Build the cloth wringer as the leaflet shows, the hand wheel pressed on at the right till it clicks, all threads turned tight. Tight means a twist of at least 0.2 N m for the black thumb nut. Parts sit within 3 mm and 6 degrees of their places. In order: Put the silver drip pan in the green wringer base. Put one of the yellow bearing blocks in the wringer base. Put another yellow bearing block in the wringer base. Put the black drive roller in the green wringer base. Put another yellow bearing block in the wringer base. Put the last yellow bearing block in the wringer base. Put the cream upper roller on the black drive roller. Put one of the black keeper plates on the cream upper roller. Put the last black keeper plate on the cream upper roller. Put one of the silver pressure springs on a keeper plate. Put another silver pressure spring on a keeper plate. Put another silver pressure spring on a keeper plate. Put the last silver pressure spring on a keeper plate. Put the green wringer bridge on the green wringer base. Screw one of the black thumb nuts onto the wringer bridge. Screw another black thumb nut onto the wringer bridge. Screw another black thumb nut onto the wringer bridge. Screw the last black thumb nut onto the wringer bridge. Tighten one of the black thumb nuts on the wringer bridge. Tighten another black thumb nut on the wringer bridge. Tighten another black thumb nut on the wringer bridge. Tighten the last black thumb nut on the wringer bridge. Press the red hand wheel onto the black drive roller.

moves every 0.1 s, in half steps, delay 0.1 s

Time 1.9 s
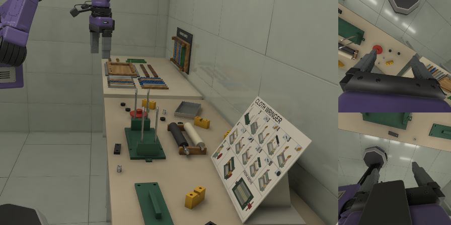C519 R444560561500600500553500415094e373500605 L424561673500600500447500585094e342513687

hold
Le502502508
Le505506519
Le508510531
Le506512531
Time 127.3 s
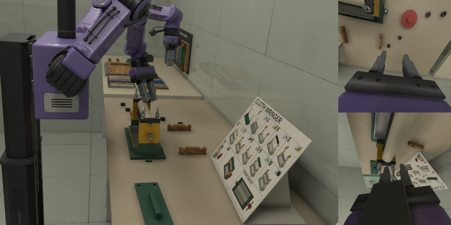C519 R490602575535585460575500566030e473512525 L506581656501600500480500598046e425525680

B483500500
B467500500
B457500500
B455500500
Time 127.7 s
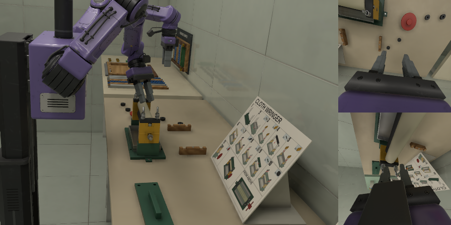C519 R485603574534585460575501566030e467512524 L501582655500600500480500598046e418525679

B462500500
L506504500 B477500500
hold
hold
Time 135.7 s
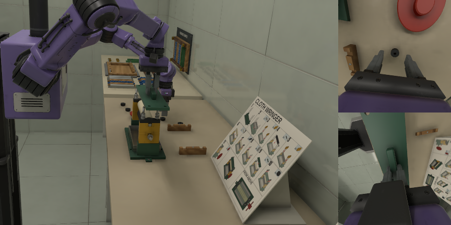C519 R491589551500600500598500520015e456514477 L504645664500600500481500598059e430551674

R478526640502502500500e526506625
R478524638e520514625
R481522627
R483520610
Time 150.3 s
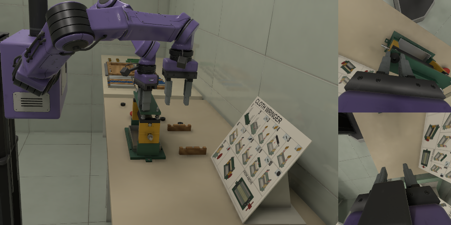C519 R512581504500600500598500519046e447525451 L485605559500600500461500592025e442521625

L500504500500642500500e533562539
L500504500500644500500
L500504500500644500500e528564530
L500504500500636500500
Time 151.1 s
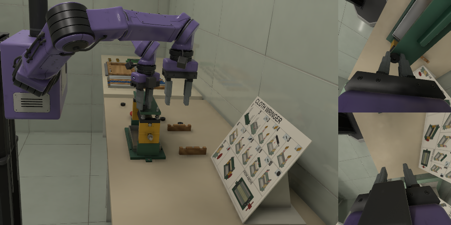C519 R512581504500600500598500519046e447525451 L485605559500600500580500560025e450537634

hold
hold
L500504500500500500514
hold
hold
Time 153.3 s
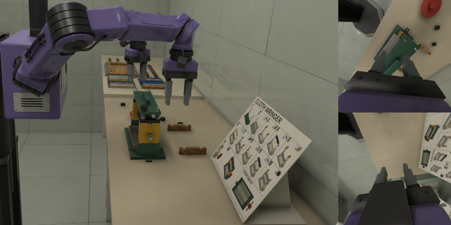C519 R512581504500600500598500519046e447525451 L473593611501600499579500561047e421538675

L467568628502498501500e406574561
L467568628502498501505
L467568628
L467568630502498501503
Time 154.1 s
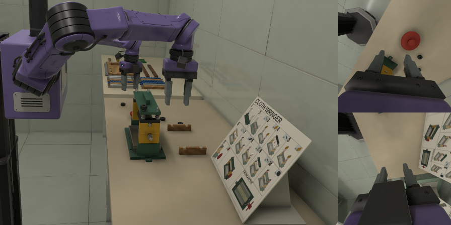C519 R512581504500600500598500519046e447525451 L463615654501600500578500563055e389561691

L467568630
L467568630
L467570630502498500500
L467568630502498500500
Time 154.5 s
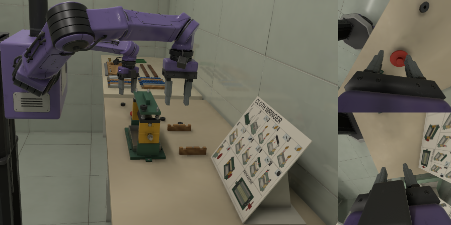C519 R512581504500600500598500519046e447525451 L457626675500600499577501564059e376568691

L467568630502498500500
L467568628
L471564619502498500500
L473556606
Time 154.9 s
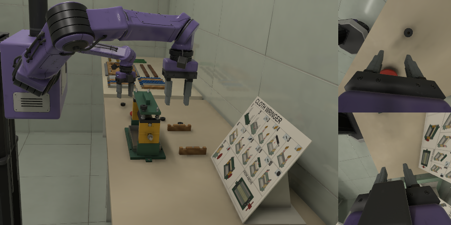C519 R512581504500600500598500519046e447525451 L452637697500600499576501565059e370571689

L480540582502498500500
L486526557
L491514531
L495508514
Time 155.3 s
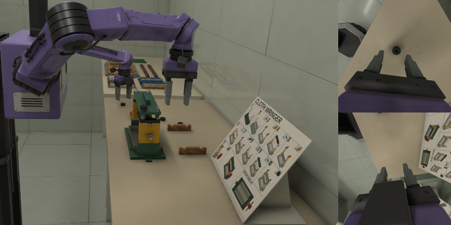C519 R512581504500600500598500519046e447525451 L449644710500600499576500566059e370572689

hold
hold
hold
L500510500
L500520500
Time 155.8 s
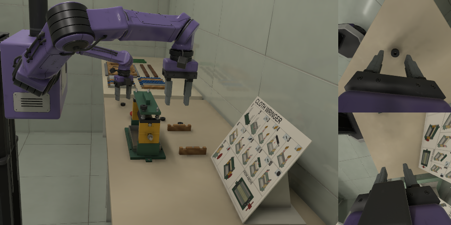C519 R512581504500600500598500519046e447525451 L449645711500600500575500566059e370572689

L500534500
L502542501
L500538502
L500526500
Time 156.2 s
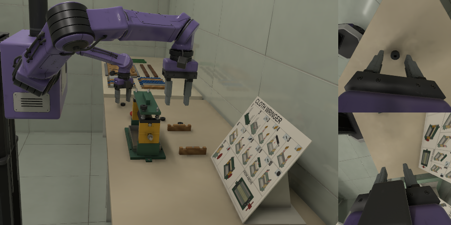C519 R512581504500600500598500519046e447525451 L449649711500600500576500566059e371571690

L500514500
hold
L500502500
L500500500500500500460
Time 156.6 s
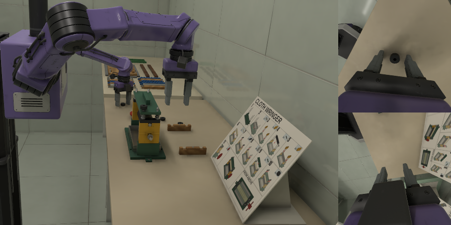C519 R512581504500600500598500519046e447525451 L449653711500600500576500566059e372571690

L500500500500500500460
L500500500500500500462
hold
L500498500
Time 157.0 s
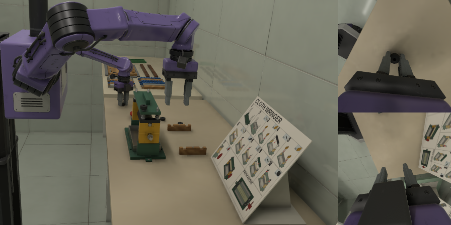C519 R512581504500600500598500519046e447525451 L449653711500600500576500566025e372571690

L500486500
L501472498
L505450486
L509430471
L517418444
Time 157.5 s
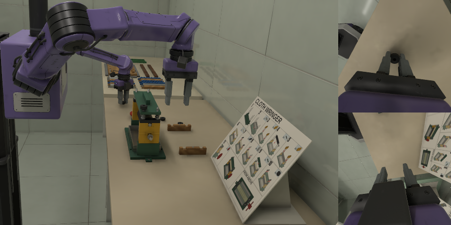C519 R512581504500600500598500519046e447525451 L449649711500600500576500566025e371571690

L525414419
L532412401500500502500
L536414390
L539412387
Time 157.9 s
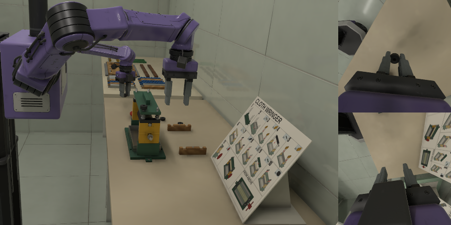C519 R512581504500600500598500519046e447525451 L453635699501600500575499566025e370571689

L539414385
L537414385
L536414383
L538412383
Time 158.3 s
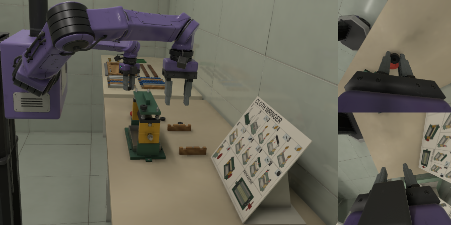C519 R512581504500600500598500519046e447525451 L459621680500600501575499566025e376568691

L538412383
L539412385
L536414383e584448491
L536416383e587444484
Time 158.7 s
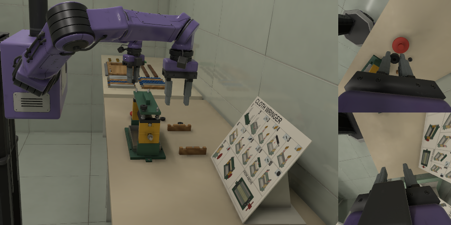C519 R512581504500600500598500519046e447525451 L466606661500600501575499566025e388560691

L538422381
L539434378
L540452376
L541474372
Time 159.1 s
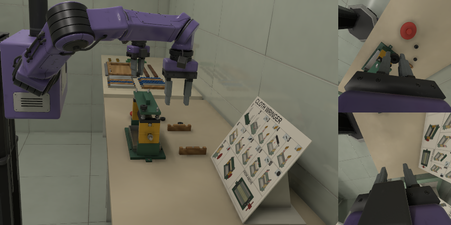C519 R512581504500600500598500519046e447525451 L472593642500600501575500566025e403550687

L544492367e599454442
L545508362e601466435
L547518360e603474426
L546522358e599480419
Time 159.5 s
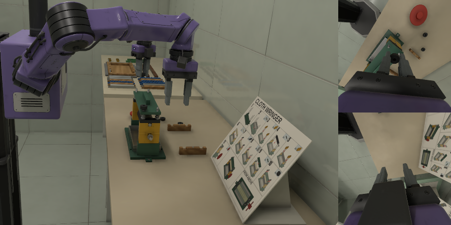C519 R512581504500600500598500519046e447525451 L479590620499600501575500566025e419540678

L546524358e595484410
L544524359e590490400
L544524359e584496394
L546524358e578502387
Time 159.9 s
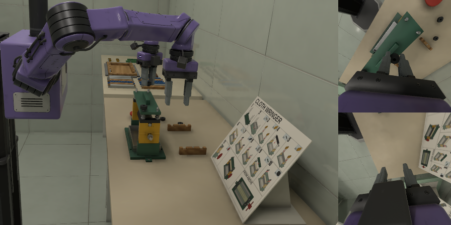C519 R512582504500600500598500519046e447525451 L487593597499600501575500566025e436537663

L545526361e571510383
L543524369e558512386
L537522385e545514395
L529514412e531512418
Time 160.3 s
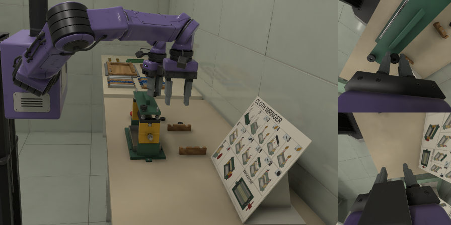C519 R512582504500600500598500519046e447525451 L494597574499600501575500566025e448538643

L520508439e519510444
L510506466
L505504486
hold
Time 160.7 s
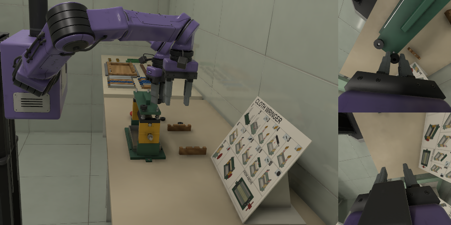C519 R512582504500600500598500519046e447525451 L498599562500600501575500566025e452539632

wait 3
L500500500
hold
hold
L498506500
L496510501
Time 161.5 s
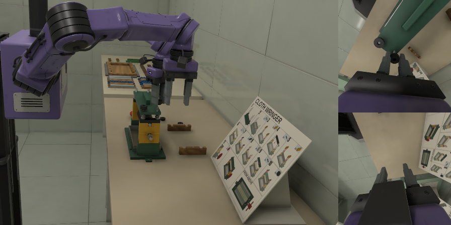C519 R512581504500600500598500519046e447525451 L498600561500600500575500566025e452540631

L496516501
L499518502
L499518502
L500514500
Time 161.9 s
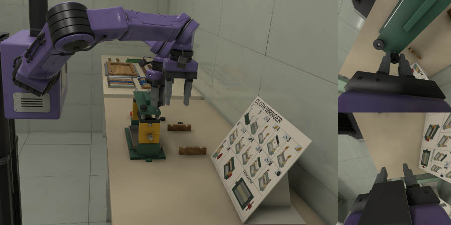C519 R512581504500600500598500519046e447525451 L498602561500600500575500566025e452540632

L500508500
L500504500
hold
hold
hold
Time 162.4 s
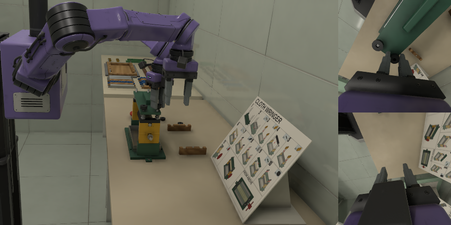C519 R512581504500600500598500519046e447525451 L498604561500600500575500566025e453541632

L498502500
L498506500
L500508500
L500510500500508500500
L500506500500546500500e508526506
L500504502500590500500
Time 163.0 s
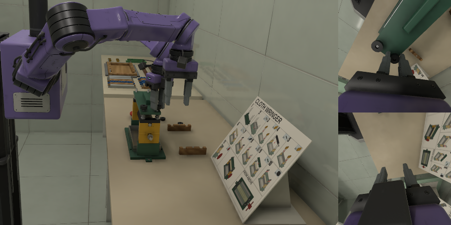C519 R512581504500600500598500519046e447525451 L498605561500600500576500565025e453542632

L502504501500622500500e512550514
L502504501500638500500
L502504501500642500500e512558507
L502504501500644500500
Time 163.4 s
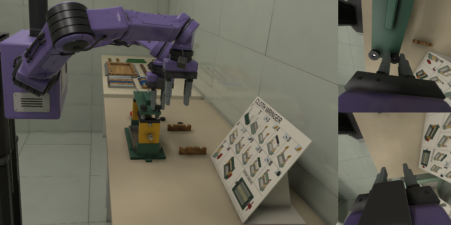C519 R512581504500600500598500519046e447525451 L498605561500600500599500512025e455548633

L502504500498644500500e509560504
L502504500498636500500
L502504500498598500500e506542499
L502504501500554500500
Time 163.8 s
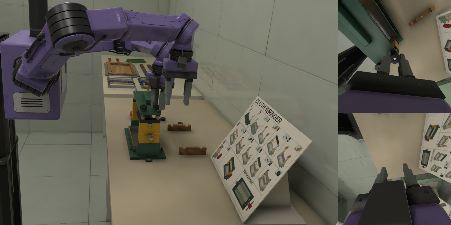C519 R512581504500600500598500519046e447525451 L498605561500600500576500435025e456557634

hold
hold
hold
hold
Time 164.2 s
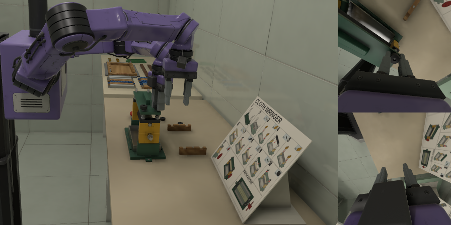C519 R512581504500600500598500519046e447525451 L498605561500600500559500419025e457560634

L502504501500500500515
hold
hold
L500500500
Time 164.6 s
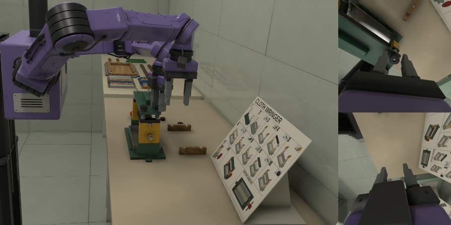C519 R512581504500600500598500519046e447526451 L498606561500600500559500419040e457560634

hold
hold
hold
L501478506
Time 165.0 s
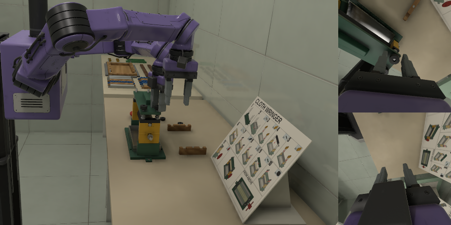C519 R512581504500600500598500519046e447525451 L498606561500600500559500419040e457560634

L506458517500496500500
L514454548500490500500e491478529
L523468581500484500500e484486552
L532490609500478500500e479500569
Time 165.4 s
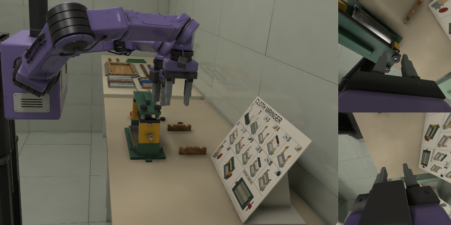C519 R512581504500600500598500519046e447525451 L500600566500600500561500421040e456557635

L538510624500476500504e476512574
L539530628500476500500e472522575
L536546625500476500504e472532569
L535560619500476500500e471538563
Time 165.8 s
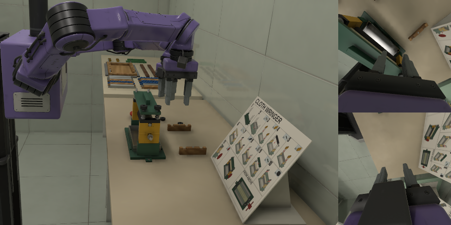C519 R512581504500600500598500519046e447525451 L506602586500600500571500430048e452558647

L534570617500478500504e471546557
L534576617502478500500e474546550
L534578617502478500504e472548542
L534580615500478500500
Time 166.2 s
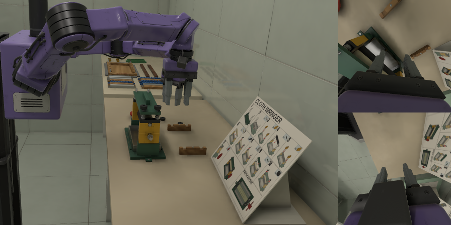C519 R512581504500600500598500519046e447525451 L512613606500600500580500440056e447565657

L534578615500478500503
L534580615500478500500
L534578615502478500500e482536517
L534578615502478500500e486536510
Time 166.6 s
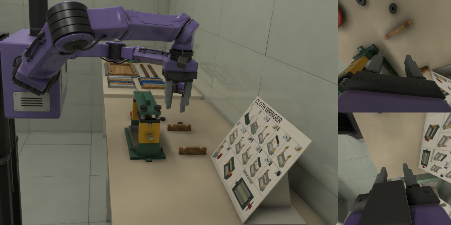C519 R512581504500600500598500519046e447525451 L518627625499600500587500451059e443572663

L533578611502478500500e492540500
L531572604500478498500
L528564592500482498500
L522546569501486498500
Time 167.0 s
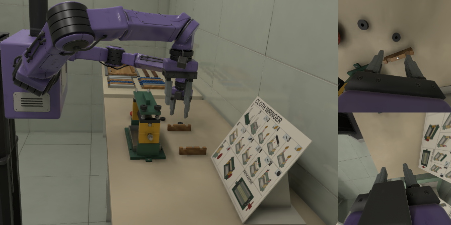C519 R512581504500600500598500519046e447525451 L523640643499600499593501463059e442578663

L516530546
L510514524
L504506509500498498500
hold
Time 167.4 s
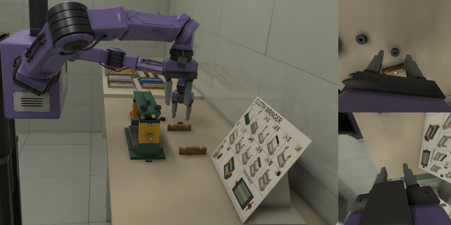C519 R512581504500600500598500519046e447525451 L526645651500600500594500467059e443580661

hold
hold
L500510500
L502520500
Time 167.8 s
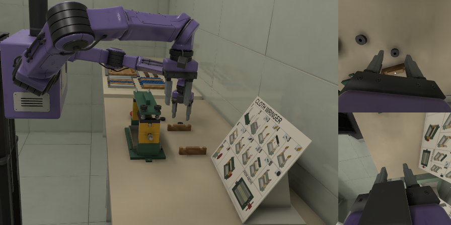C519 R512581504500600500598500519046e447525451 L526645651500600499595500467059e443580661

L502534500
L502540500
L500538500502500500500
L500526500
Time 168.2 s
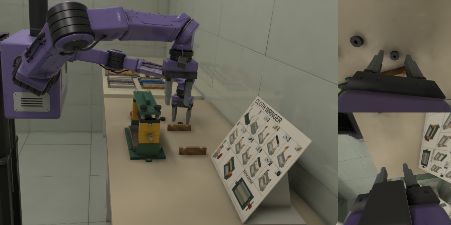C519 R512581504500600500598500519046e447525451 L526650651500600499595500467059e443582660

L498514500
hold
hold
L500500500500500500460
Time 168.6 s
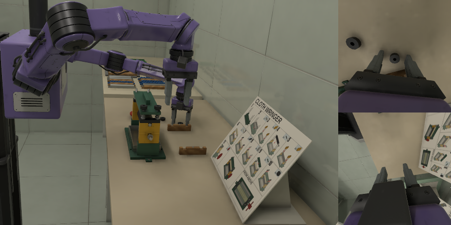C519 R512581504500600500598500519046e447525451 L526653651500600500595500467059e443583659

L500500500500500500460
L500500500500500500460
L500500498500500500475
L500498500
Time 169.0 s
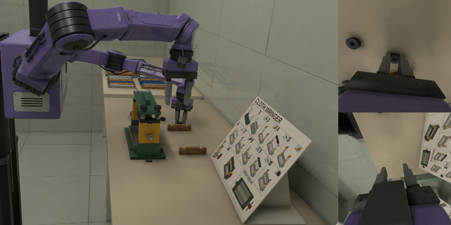C519 R512581504500600500598500519046e447525451 L526653651500600500595500467024e443583659

L500488500
L500474498e498496507
L493450496e490486519
L481428488e484474533
L462410479e473468546
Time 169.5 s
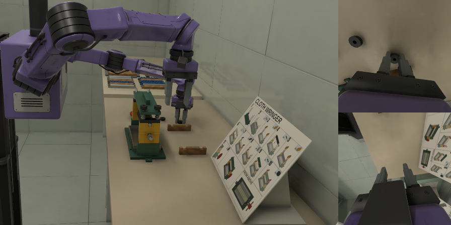C519 R512582504500600500598500519046e447525451 L526650651500600500595500467024e443582661

L444402467
L429396458
L422394454
L417394451
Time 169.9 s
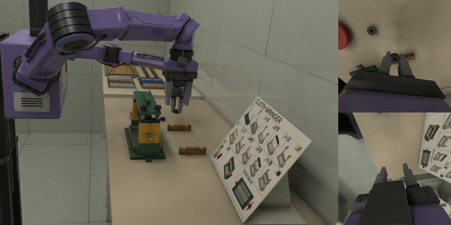C519 R512581504500600500598500519046e447525451 L518634646501600501595499467024e437576670

L415394450e462452537
L415396450499500504500e466454529
Re501506498 L415396452e467452525
L417398451e468446521
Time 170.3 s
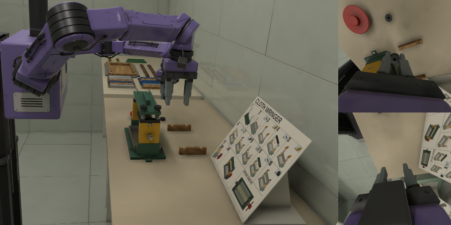C519 R512582504500600500598500519046e447525451 L506618639502600501595499468024e429568677

L415404450e471448516
L412422446e472454513
L408448445e470464514
L409478445e474482513
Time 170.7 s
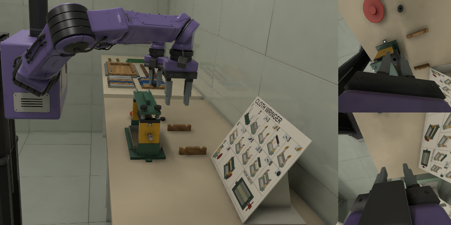C519 R512581504500600500598500519046e447526451 L490600630501600500595499468024e424559680

L415500452
L434512461
L454512473
L475510484
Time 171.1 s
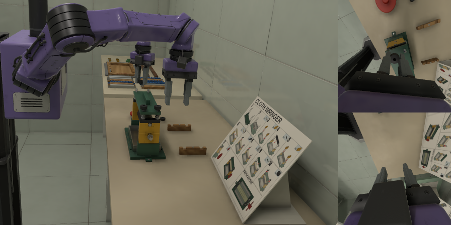C519 R512581504500600500598500519046e447526451 L476598622501600501595500468024e420557682

L488506493
hold
hold
hold
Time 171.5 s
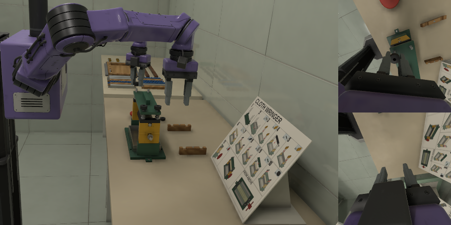C519 R512581504500600500598500519046e447526451 L473599620500600500595500468024e419557683

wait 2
L500506500
L500512502
L500518502
L499520502
L499518502
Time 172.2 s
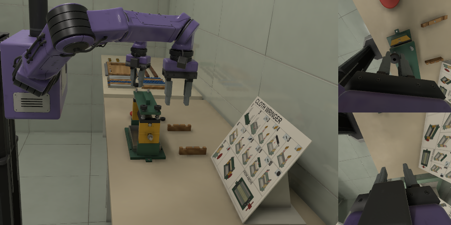C519 R512581504500600500598500519046e447526451 L473601620500600500595500468024e419558683

L500514502
L500508500
hold
hold
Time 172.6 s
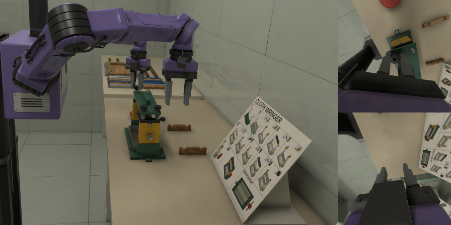C519 R512581504500600500598500519046e447526451 L473604620500600500595500468024e418559683

L500500500
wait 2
L500502500
L500506500
L500508500
L500510500500508500500
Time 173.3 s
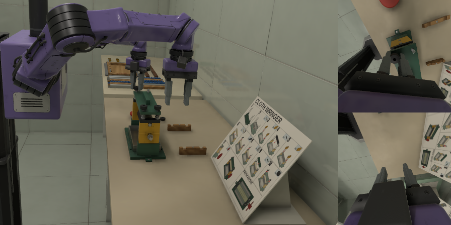C519 R512581504500600500598500519046e447526451 L473604620500600500595500468024e418559683

L500506500500546500500
L500504500500590500500e506524499
L502504500500624500500
L502504500500638500500e508536498
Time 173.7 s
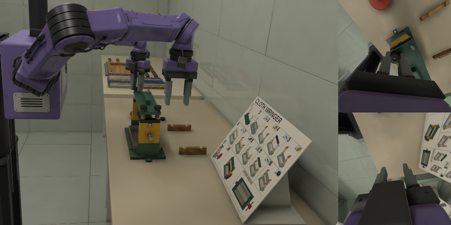C519 R512581504500600500598500519046e447526451 L473605620500600500581500441024e419561683

L502504500500642500500
Re502502500 L501504498500644500500e507538496
L501504498500644500500
L501504498498636500500
